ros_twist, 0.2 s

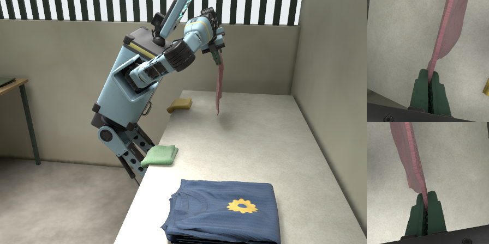R 440 -120 1171, 34 21 -92, 94 0 34, 3. L 442 152 1169, 35 -13 -93, -93 0 -36, 3. Base. Camera 454 -1663 1540, -11 90 -41, 99 12 0

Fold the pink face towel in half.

right_twist: {linear: {x: 0.000, y: 0.000, z: 0.000}, angular: {x: 0.00, y: 0.00, z: 0.00}}
right_gripper: {position: 0.000}
left_twist: {linear: {x: 0.000, y: 0.000, z: 0.000}, angular: {x: 0.00, y: 0.00, z: 0.00}}
left_gripper: {position: 0.000}
cmd_vel: {linear: {x: 0.000, y: 0.000}, angular: {z: 0.00}}
